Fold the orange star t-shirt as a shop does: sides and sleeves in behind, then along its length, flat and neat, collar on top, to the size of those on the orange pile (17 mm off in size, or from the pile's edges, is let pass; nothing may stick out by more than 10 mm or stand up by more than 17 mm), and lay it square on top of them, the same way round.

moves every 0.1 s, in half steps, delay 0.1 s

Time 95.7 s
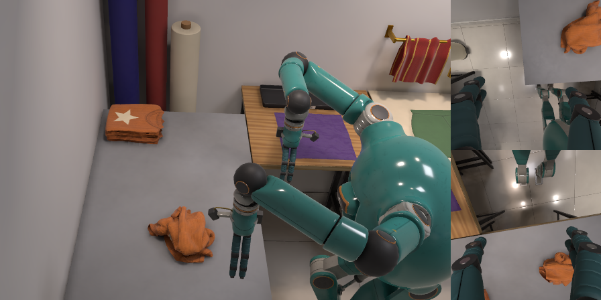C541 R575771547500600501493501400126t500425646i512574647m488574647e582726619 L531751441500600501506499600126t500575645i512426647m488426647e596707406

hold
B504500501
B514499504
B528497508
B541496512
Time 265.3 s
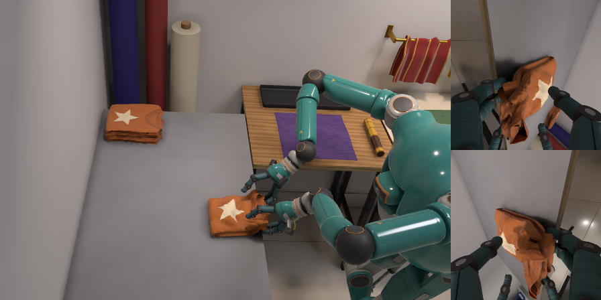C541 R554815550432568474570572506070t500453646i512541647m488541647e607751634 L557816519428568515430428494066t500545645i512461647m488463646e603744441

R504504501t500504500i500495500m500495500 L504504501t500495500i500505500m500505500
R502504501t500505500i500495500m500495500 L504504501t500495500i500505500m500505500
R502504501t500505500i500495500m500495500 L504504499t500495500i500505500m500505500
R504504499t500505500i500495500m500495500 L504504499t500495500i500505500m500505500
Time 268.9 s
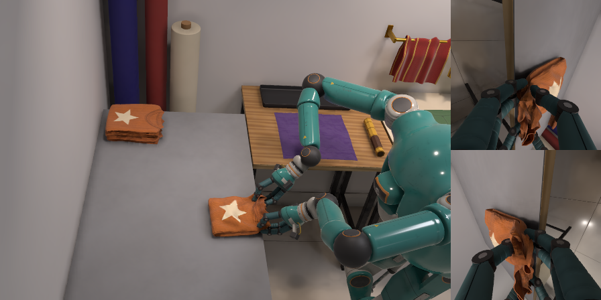C541 R559820550432568474570572506003t500485647i512505648m488506648e608754635 L562821519429568515430428495002t500514647i512495647m488494648e603748442

R498482501 L496482499e500482500
R498482499 L498482499e500482500
R498480499 L496482499e501484498
R494476500 L492476498
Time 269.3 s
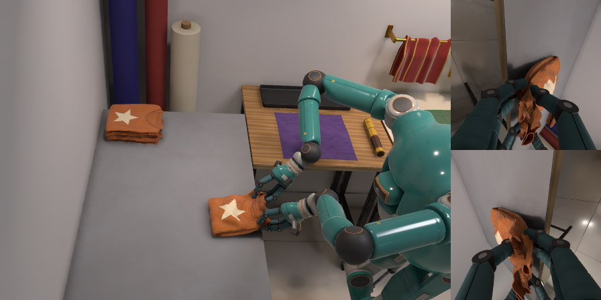C541 R558816550432568474570572506003t500485647i512505648m488506648e608752635 L561817519429568515430428495002t500514647i512495647m488494648e603745442

R490472499 L490472499
R488470498 L492470500
R489470501 L489468501
R489470501 L490470499
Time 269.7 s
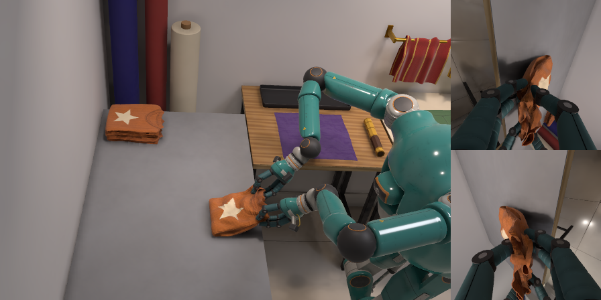C541 R556810550432568474570572506003t500485647i512505648m488506648e608748636 L559811519429568515430428494002t500514647i512495647m488494648e603741441

R490472499 L490472499
R494482498 L494484500e501484502
hold
L500500500
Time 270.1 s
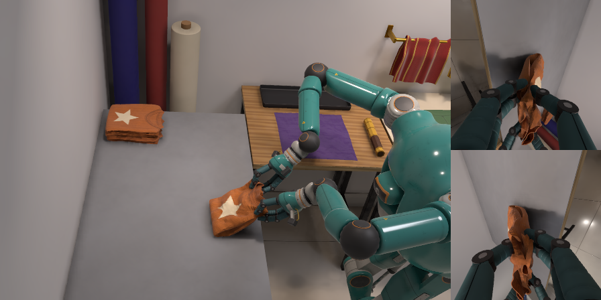C541 R555804550432568474570571506003t500485647i512505648m488506648e608744636 L557805519429568515430428494002t500514647i512495647m488494648e604737440

hold
hold
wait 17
R487482500 L488482498
R473464498 L475464499
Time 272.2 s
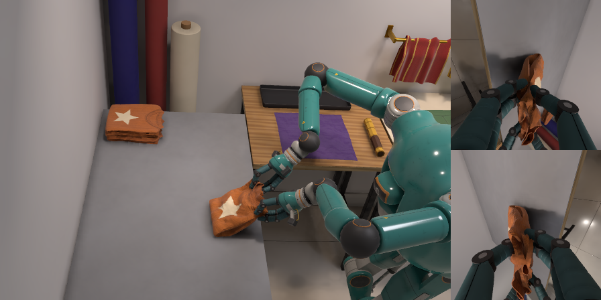C541 R555804550432568474570572506003t500485647i512505648m488506648e608744636 L557805519429568515430428494002t500514647i512495647m488494648e604737440

R469456499 L469456499
R469460499 L471460498
R467460498 L468460496e505474497
R465462498 L465462498e504474499
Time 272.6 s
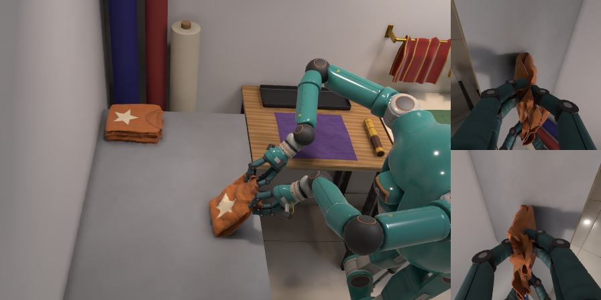C541 R548796550432568474570571506003t500485647i512505648m488506648e608739635 L551797519429568515430429494002t500514647i512495647m488494648e605732439

R463464499 L463462497499500502500e504478501
R465462498 L465460498e503480503
R471460498e499474489 L471460498e503478503
R475456499 L477456499e506476502
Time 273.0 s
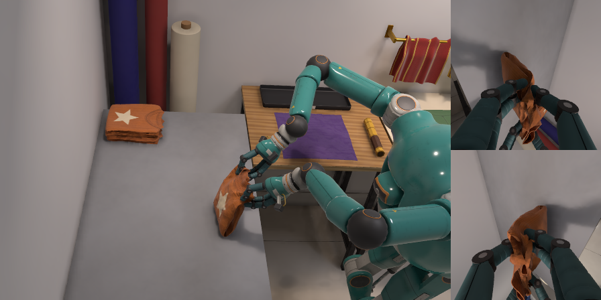C541 R541787549432568474570571506003t500485647i512505648m488506648e607735633 L543788518428568515431428494002t500514647i512495647m488494648e606727440

R477452499 L479452500e506476502
R481460500 L482460499e506478502
R489456501 L490456499
R498454501501502502500 L498454499
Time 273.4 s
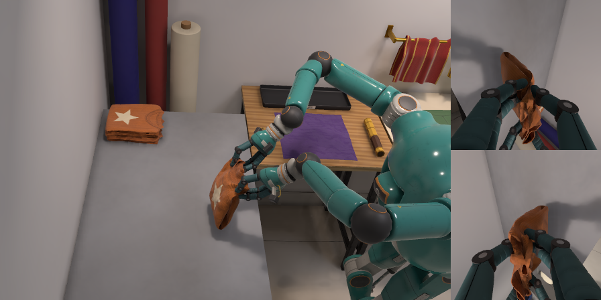C541 R536778549432569474570571506003t500485647i512505648m488506648e607729632 L539779518428568515431428494002t500514647i512495647m488494648e607722440

R504460501 L504460499
R502458499500500500500 L502458499
R502458501 L502458501
R502458501 L502458501
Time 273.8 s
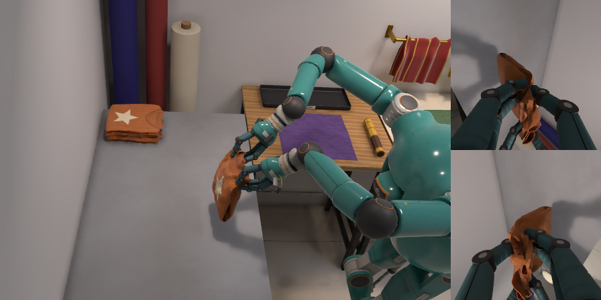C541 R536768549432568474569572505003t500485647i512505648m488506648e608725631 L539769518428568515431428494002t500514647i512495647m488494648e609717440

R502456501 L502456501
R502460501 L502462499
R502476501 L502476499
R500492500
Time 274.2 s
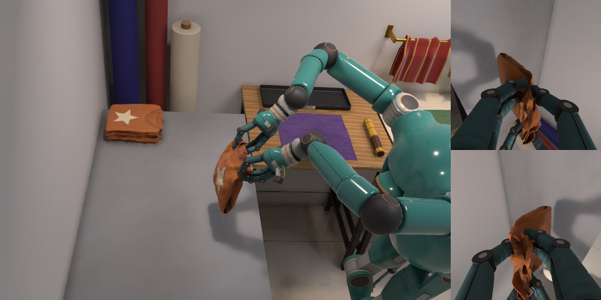C541 R537759549432568474570572506003t500485647i512505648m488506648e609721631 L539760518428568515431428494002t500514647i512495647m488494648e610713440

hold
hold
hold
hold
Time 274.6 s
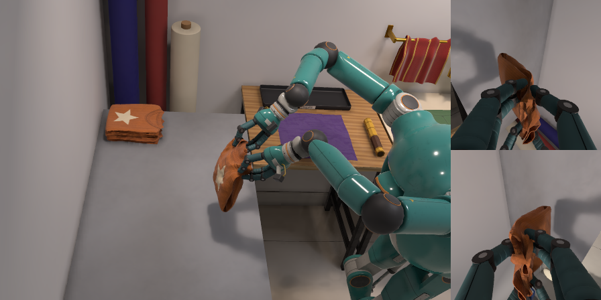C541 R537758549432568474570572505003t500485647i512505648m488506648e609721631 L539759518428568515431428494002t500514647i512495647m488494648e610713440

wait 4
B501500500
B505500497
B513499492
B523498486
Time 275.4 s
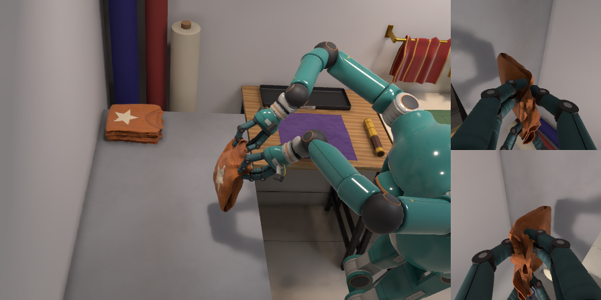C541 R536758550432568474569572505003t500485647i512505648m488506648e609721632 L539759518428568516431428494002t500514647i512495647m488494648e609713440

B534497481
B543495475
B550494471
B556494467
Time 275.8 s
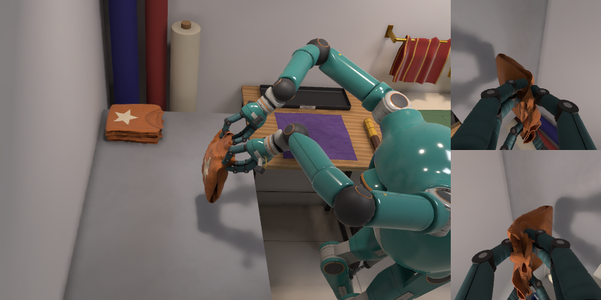C541 R524758559430568478570572501003t500485647i512505648m488506648e601721637 L525759528429568520431428498002t500513647i512495647m488494648e591713446

B561494464
B564493462
B566492461
B566492460
